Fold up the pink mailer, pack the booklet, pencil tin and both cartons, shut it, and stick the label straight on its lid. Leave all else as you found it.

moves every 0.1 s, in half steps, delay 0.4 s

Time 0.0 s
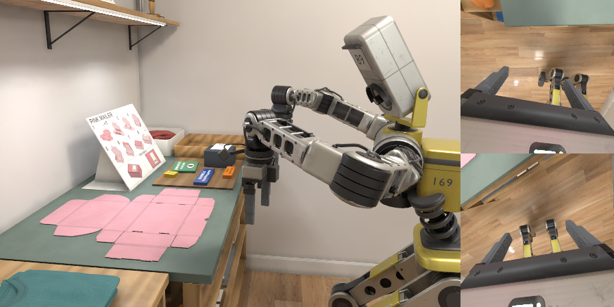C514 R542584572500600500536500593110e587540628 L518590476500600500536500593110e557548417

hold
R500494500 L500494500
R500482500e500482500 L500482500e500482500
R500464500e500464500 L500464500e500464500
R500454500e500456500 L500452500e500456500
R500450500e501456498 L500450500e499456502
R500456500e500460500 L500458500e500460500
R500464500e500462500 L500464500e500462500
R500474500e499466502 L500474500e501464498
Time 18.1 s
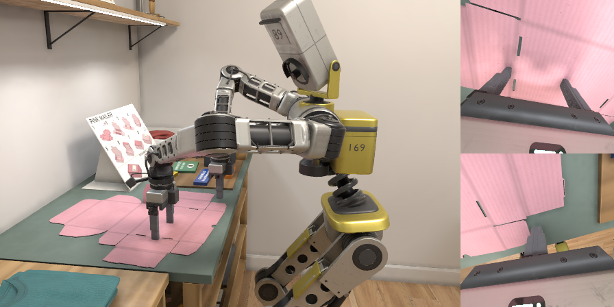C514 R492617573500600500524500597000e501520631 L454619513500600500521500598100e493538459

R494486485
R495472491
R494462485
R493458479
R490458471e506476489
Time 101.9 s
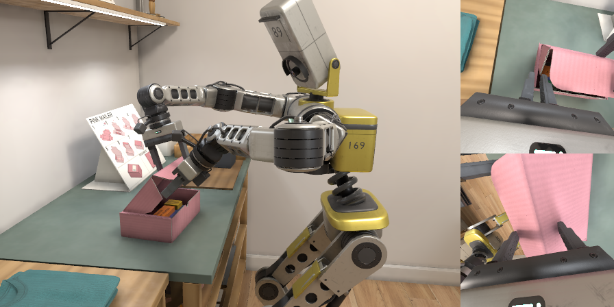C514 R461579530527596493407528525079e493531589 L461584495438577518531502595013e534535424

R499536502511500547490 L467506497476556488500
R494530501511500544500 L463510501475556490500e434466537
R493522502512500543500 L462512503475556490500e432470543
R497522500510500539500 L462510503473556492500e433474549
R501524498507500529490 L462510503473556492500e435478553
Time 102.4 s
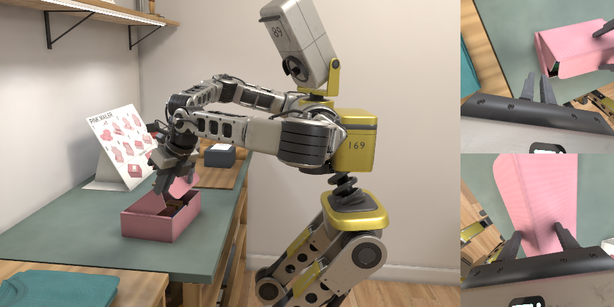C514 R462589529483598504405482524059e494524595 L456581488466590529573505568013e528531427

R506524499500500500490 L462512503472556490500
R508522499491500467516e488524518 L462512503475556490500
R510520498487500446500 L462510503475556490500
R514520496486500440500 L463510501473554492500
R519522495487500449500 L475508503481536495500
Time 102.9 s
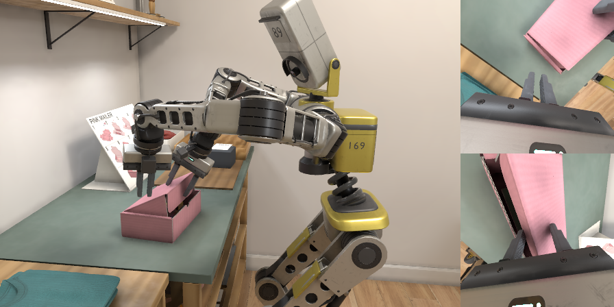C514 R462595529452587512416450521050e496521590 L445583489489598518598508519013e510525441

R522524495490500461500 L492502501494514498500
R517520495495498478500
R507514498
R503508500
R503506500
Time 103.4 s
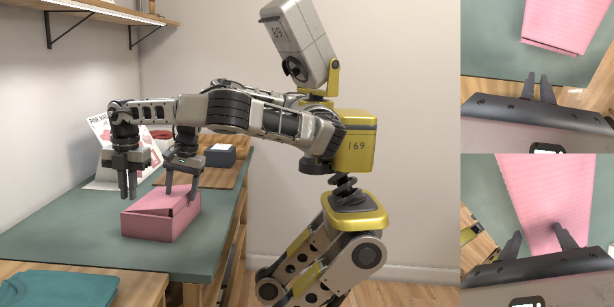C514 R465600528493600501403493525066e492533595 L437586490500600500597500475013e499525453

hold
hold
hold
R503496500e500492497 L498496499e500490503
R503484500e500480497 L498484499e500478503
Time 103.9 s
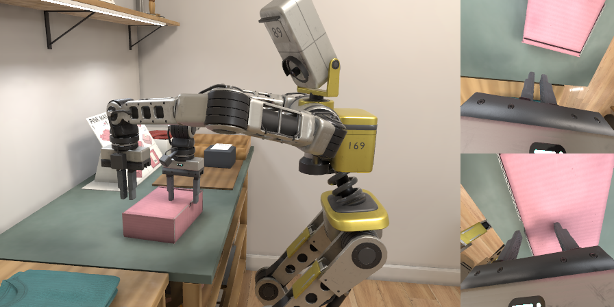C514 R467603528499600500403499524066e492535595 L437586489500600500597500475013e499525453

R500468500e500470497 L499468502e500468500
R500456500e500460500 L502456501e500460500
R500454500e500458500 L500454500e500458500
R500454500e500458500 L500454500e500458500
R500456500e500458500 L500456500e500458500
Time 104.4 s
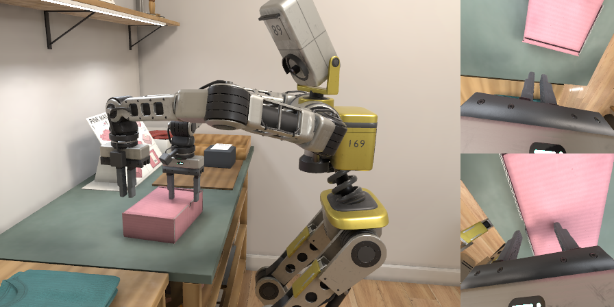C514 R467599528500600500403500524065e492530595 L437582489500600500597500475013e499521453

R500458500e500460500 L500458500e500458500
R500460500e501460498 L500460500e500460500
R500462500e501462498 L500464500e500462500
R500464500e500464500 L500464500e500464500
R500464500e500464500 L500464500e500464500
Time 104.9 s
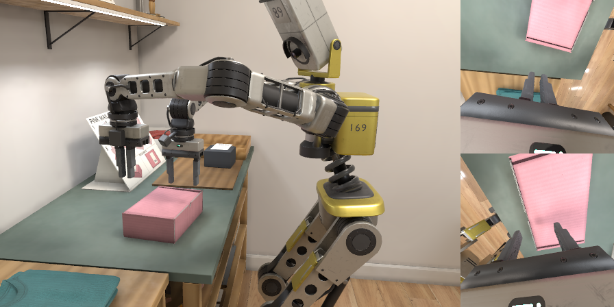C514 R467586528500600500403500524065e492519595 L437569489500600500597500475013e499509453

R500466500e498466499 L500466500e500464500
R500464500e498464499 L500466500e500464500
R500470500e500466497 L500470500e498466499
R500482500e500474497 L500482500e498472499
L500494500e501486498
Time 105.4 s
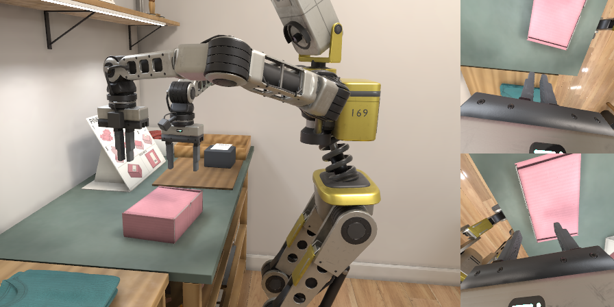C514 R467576528500600500403500524065e492508595 L437559489500600500597500475013e499498453

hold
hold
hold
hold
R507504555498516490500
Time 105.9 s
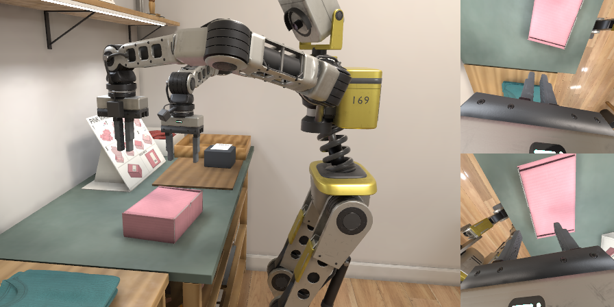C514 R467572528500600500403500524065e492503595 L437555489500600500597500475013e499493453

R517508611495530483490
R518510635493534484500e505500637
R520512632494534485500e521494634
R520512632496534489500
R522510633496534492500 L500506500
R522510633498534493500 L499542507
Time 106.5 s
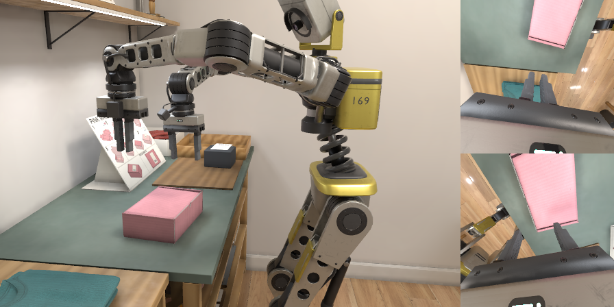C514 R469573543507600497408508538055e492503615 L437555489500600500597500475013e499493453

R520510632499534494500e570502615 L500582513
R519512633500534497500e578500604 L502602514499502502500
R520510632500534497500e586506594 L502602514499502502500
R520510632501534498500e592510584 L500598516
R520512632500534500500e596512572 L500592516
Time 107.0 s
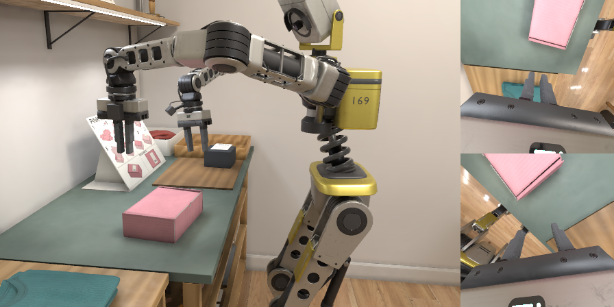C514 R475576579512599489425517564055e506504649 L437561490500600500597500475013e497497454

R522512630500532500500 L501556508
R519510630501532498500 L500518503
R519510630500534497500
R519512630497534498500
R520512632494534498500
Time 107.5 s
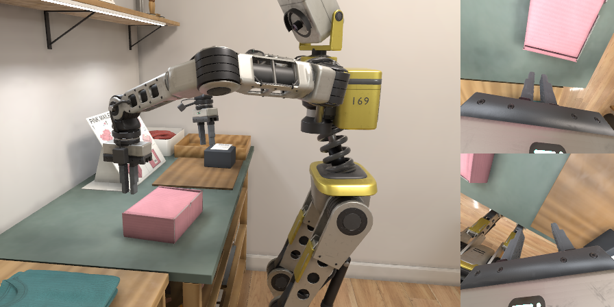C514 R481579616509598484450518585055e533507671 L437588494500600500597500475013e493507457

R522510630491534498500
R520512629490534497500
R519512630486532499500
R519512630482532501500
R520510626479532501500
